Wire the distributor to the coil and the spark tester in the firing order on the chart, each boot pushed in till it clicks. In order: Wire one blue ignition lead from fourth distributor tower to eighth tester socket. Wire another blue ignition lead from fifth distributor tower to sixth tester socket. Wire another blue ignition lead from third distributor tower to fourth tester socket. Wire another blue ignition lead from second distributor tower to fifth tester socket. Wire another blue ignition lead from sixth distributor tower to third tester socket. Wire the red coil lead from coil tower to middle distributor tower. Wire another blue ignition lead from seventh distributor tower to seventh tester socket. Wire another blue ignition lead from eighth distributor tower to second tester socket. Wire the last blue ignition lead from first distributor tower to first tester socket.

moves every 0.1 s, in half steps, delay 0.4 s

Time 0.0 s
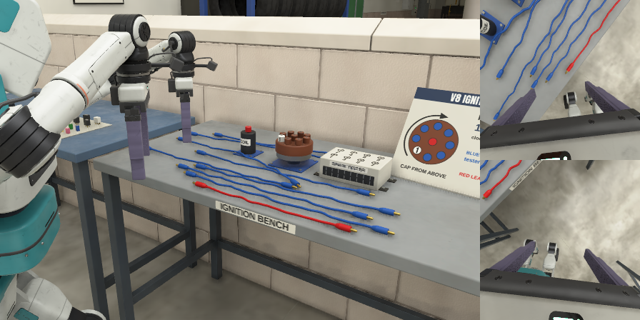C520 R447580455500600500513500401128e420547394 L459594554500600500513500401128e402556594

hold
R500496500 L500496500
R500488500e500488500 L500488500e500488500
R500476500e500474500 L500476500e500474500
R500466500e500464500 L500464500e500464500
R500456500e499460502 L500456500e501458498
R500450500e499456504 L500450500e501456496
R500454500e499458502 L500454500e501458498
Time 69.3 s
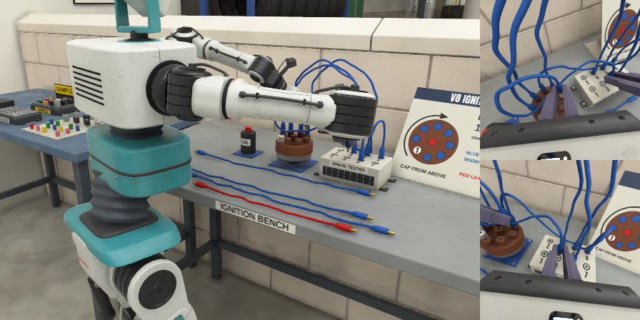C520 R583602559536557574590500457014e549549436 L554594585558571540557500418014e455530602

R502526499 L501526498
R500526500 L500528500
R500534500 L500534500e502514499
R499542498 L499540502e505512495
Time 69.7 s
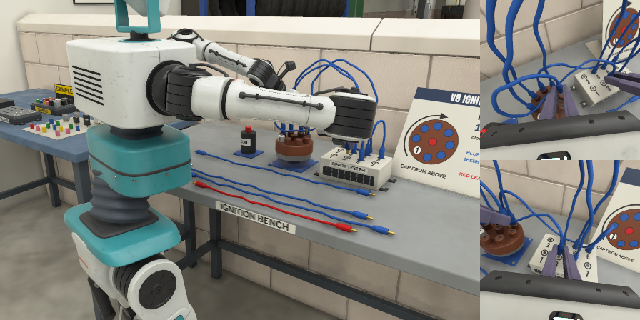C520 R583606559536556575590500457014e549552436 L554598585559569541557500418014e456533602

R499544498 L499544502
R501546498 L499544502
L499538502
hold
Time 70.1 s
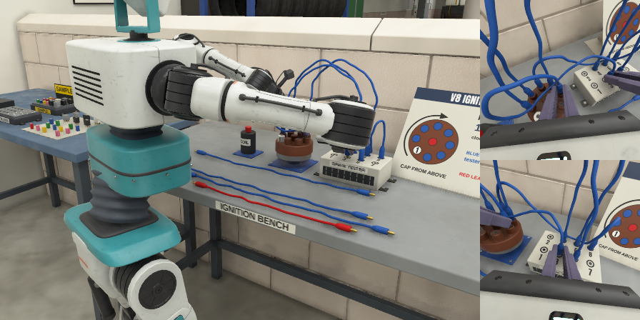C520 R583609560536554576590500457014e548555437 L554602585561568541556500417014e456536602

hold
R501520498497500503500 L499520502496500505500
R500504500499500502514 L499504502499500502515
R500500500500500500507 L499500502500500500507
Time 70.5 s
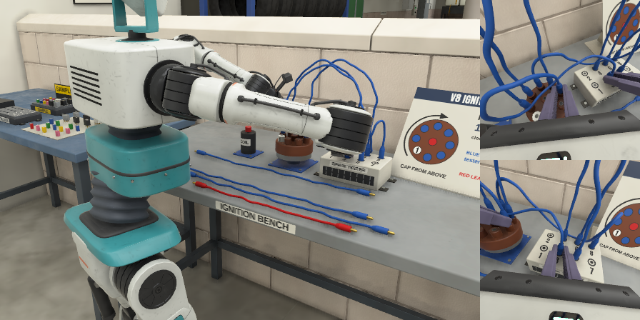C520 R583611560537552577590499457014e548556437 L554603585563566542556500417014e456537602

hold
hold
R498498499 L498498499
R494494492 L493492494
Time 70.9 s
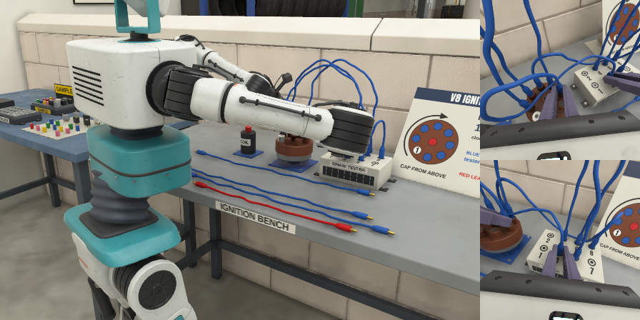C520 R583611560537552577590500457014e548557436 L554603585563566542556499417014e456536602

R491488481 L484484489
R488480469 L476474483
R483474464 L470468481
R484476468 L474472482
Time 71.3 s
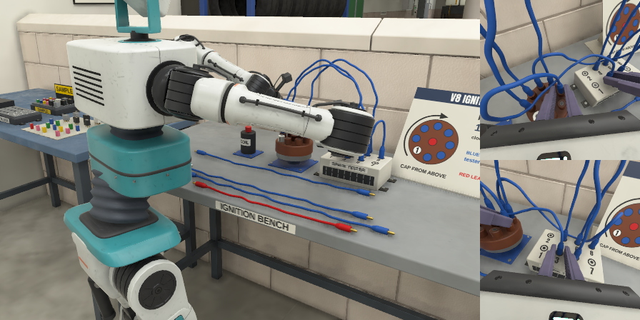C520 R582610559537552577590500457021e547556435 L554602585563566542556499417021e456536602

R488484478 L481480486e496480501
R493494490 L491490495
L496498499
R500502500
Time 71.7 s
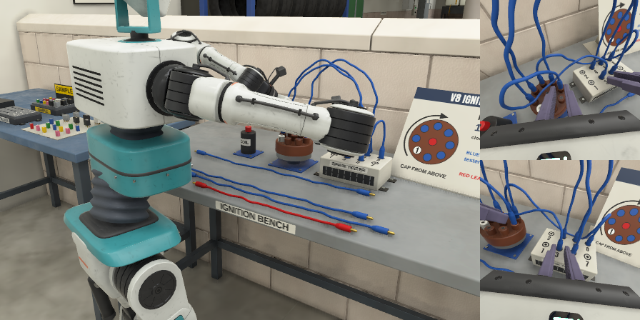C520 R579605551537552577590499457021e545553427 L547596581563566542556499417021e454532604

hold
hold
hold
L501502498
hold
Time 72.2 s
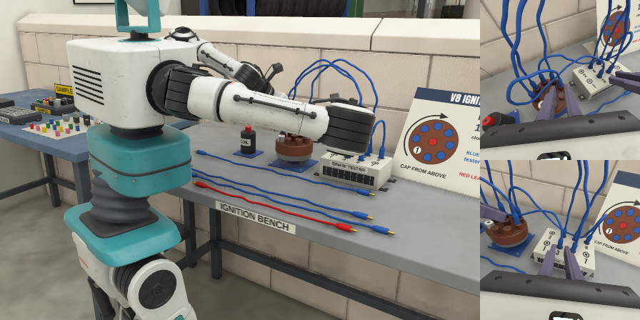C520 R578604551537552577590500457021e545553426 L547595580563566542556499417021e453530604

hold
L502500501
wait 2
R496502486494498500509 L491502495501502502509
R489504472488494499500 L478504490500504506500
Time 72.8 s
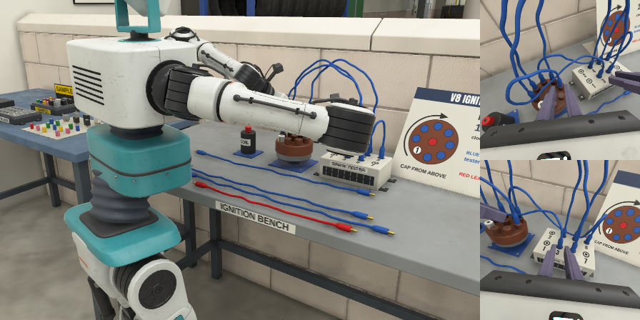C520 R578604551537552577590500457021e545553426 L547595580563566542556499417021e454531604

R481504457480488496500e493462479 L458502486498506514500
R472502446470482496500e491460474 L440500483496510522500
R467498441460478495500e492464477 L424494480496516530500
R462496437454472493500 L414488480496518536500
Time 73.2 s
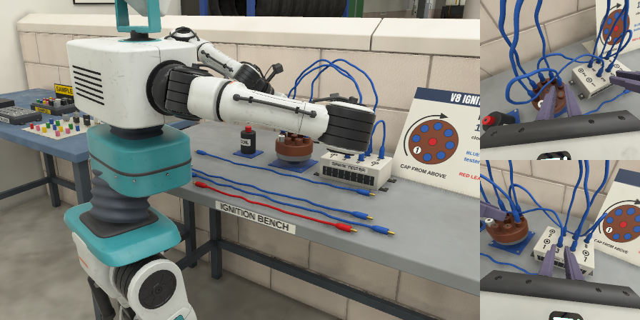C520 R577605548536555575591497459021e544551424 L545596579562567541555501416021e453530604

R464492438452468493500 L412484479495520538500
R466492438451468490500 L412484479495522540500e469468514
R469490441451468490500 L413486477494522542500e477470506
R471490440451466488500 L415486476494522544500
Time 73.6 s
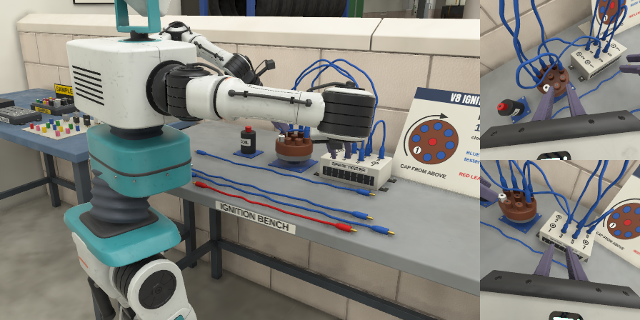C520 R571604535528573563596484477030e542543419 L529594575550580533544509411030e447525608

R476490439454466487500 L418488474496522545500
R480492438454466487500 L421490471497522545500
R485494437452466486500 L423494465497522545500
R487496436452466484500 L425500464497522547500
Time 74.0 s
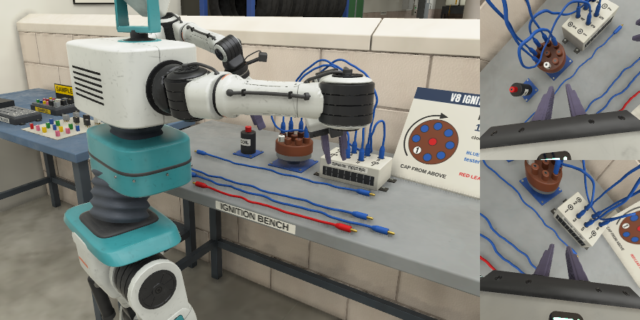C520 R564602522522589540596473508030e542538420 L510591570529593523525515404030e441519611

R489496437453466482500e508478517 L430506461497524547500
R492500435456466481500 L434512460497524547500
R496504434456466479500 L439522458497522545500e546518463
R497508437456468479500 L444530455497522545500e549512454
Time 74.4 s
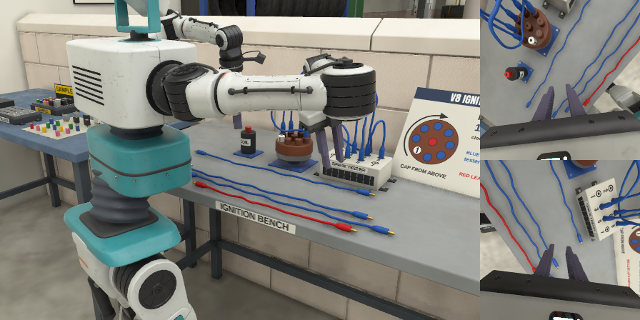C520 R560601508525596514586472542030e544535423 L493589563500598518503518402030e444518608

R501514438456468479500 L451540455498520543500e551512446
R505522439457470477500 L456552456499520541500e554528443
R506534441460472478500 L466564459498518537500e551532440
R509544448464474479500 L474572468499514531500e546542440
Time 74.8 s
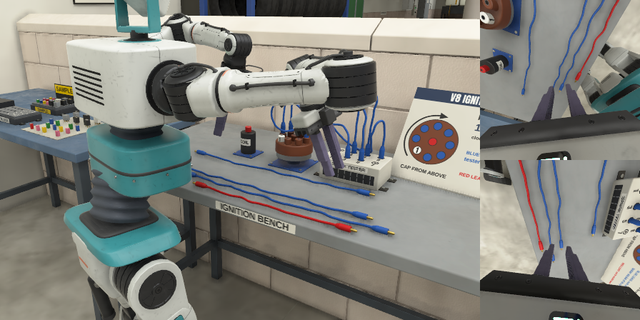C520 R559602492541590488565480573030e545532426 L478595552466592519477512403030e454521600

R509550461471480483500 L484570477500510523500e533550457
R507552475479486488500 L489564487499508516500
R504546487486492492500 L493552494499506510500
R502536494493496496500 L496538499
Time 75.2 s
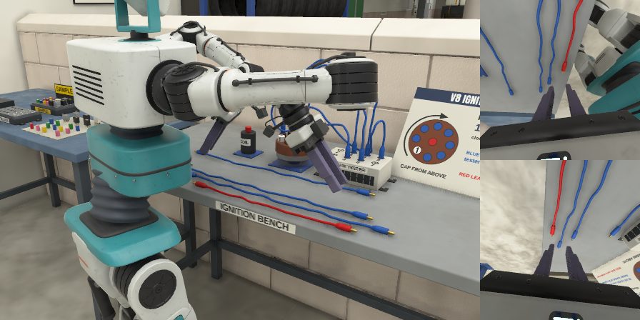C520 R560610480559577475545494589030e547535430 L471609544446580524463503407030e465528587

R501520496 L498520499500500500500
hold
R500500500
hold
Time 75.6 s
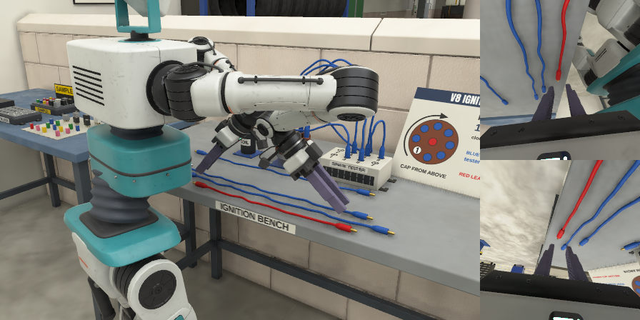C520 R561618477565571471540500592030e549540436 L470619543441576526460500408030e469538582

hold
hold
R502516501501500498500 L497514503500502500500
R504530499 L492530506
R507538498 L490540505499502502500
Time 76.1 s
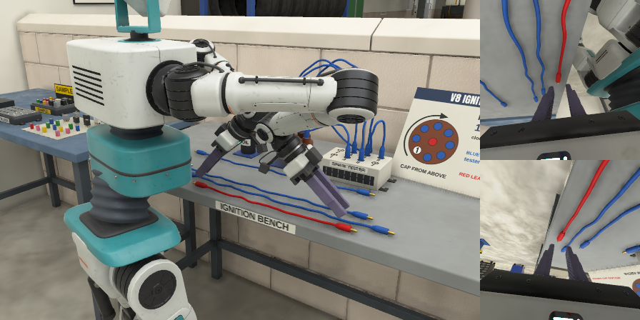C520 R561619477564571471540500592030e549540436 L470619543441577526460500408030e469538582

R507538496 L491540504
R507532496 L493532502
R505522497 L495522503
L498510501
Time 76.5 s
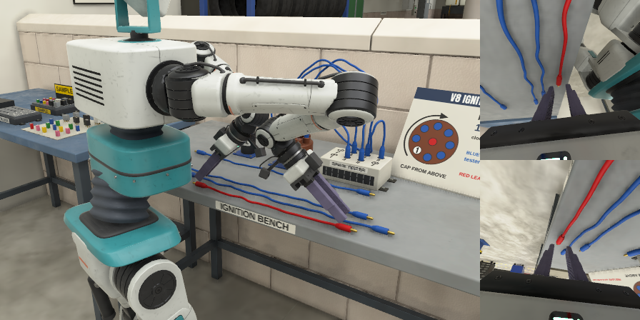C520 R562625477565570471540500591030e549543437 L469625544441576526459500409030e469541582

R500502500
R500502500
R500502500500500500470 L500500500500500500470
hold
